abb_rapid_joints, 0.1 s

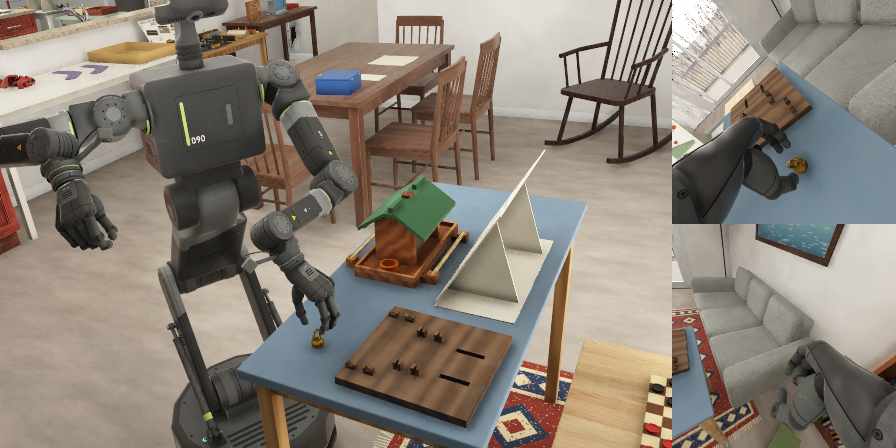R joints 26 90 -17 127 67 -59 73, 429 -348 340, 22 35 -91, 92 -38 8, 11, tips 18 29 107, 18 65 108, 7 44 74, -10 40 66, -21 39 60. L joints 47 4 -65 76 7 -92 83, 519 3 63, -1 0 -100, -90 -43 1, 38, tips 15 -20 124, 24 -73 126, 6 -73 125, -10 -40 66, -22 -39 60. Torso joints 363. Base. Camera 1542 -494 860, -78 44 -44, 52 85 -8
T_ROB_R: MoveAbsJ [25.9,89.6,-16.9,126.5,66.8,-58.5,72.9], vmax, fine, tool0;
T_ROB_R: g_MoveTo 11.1;
T_ROB_R: Set_thumb [17.7,28.5,106.7];
T_ROB_R: Set_index [17.6,65.4,107.7];
T_ROB_R: Set_middle [6.7,43.9,74.3];
T_ROB_R: Set_ring [-9.6,40.1,66.0];
T_ROB_R: Set_little [-21.3,39.1,59.9];
T_ROB_L: MoveAbsJ [46.9,4.2,-64.8,76.5,6.7,-91.6,82.7], vmax, fine, tool0;
T_ROB_L: g_MoveTo 38.0;
T_ROB_L: Set_thumb [14.7,-20.1,124.2];
T_ROB_L: Set_index [23.9,-72.9,125.7];
T_ROB_L: Set_middle [6.4,-73.3,125.4];
T_ROB_L: Set_ring [-10.1,-40.1,66.0];
T_ROB_L: Set_little [-21.8,-38.9,60.0];
Set_torso [363.0];
Set_base [0.0,0.0,0.0];

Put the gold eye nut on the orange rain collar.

T_ROB_R: MoveAbsJ [25.9,89.8,-17.0,126.4,66.9,-58.3,72.9], vmax, fine, tool0;
T_ROB_R: g_MoveTo 11.4;
T_ROB_R: Set_thumb [17.7,28.1,106.4];
T_ROB_R: Set_index [17.4,65.9,108.4];
T_ROB_R: Set_middle [6.7,43.9,74.4];
T_ROB_R: Set_ring [-9.6,40.2,65.7];
T_ROB_R: Set_little [-21.2,39.1,59.5];
T_ROB_L: MoveAbsJ [46.4,4.2,-65.0,76.0,6.1,-90.7,83.1], vmax, fine, tool0;
T_ROB_L: g_MoveTo 38.1;
T_ROB_L: Set_thumb [14.5,-20.0,124.2];
T_ROB_L: Set_index [23.9,-72.8,125.7];
T_ROB_L: Set_ring [-10.2,-39.9,66.5];
T_ROB_L: Set_little [-21.4,-38.9,60.3];
Set_base [0.0,-0.2,0.0];
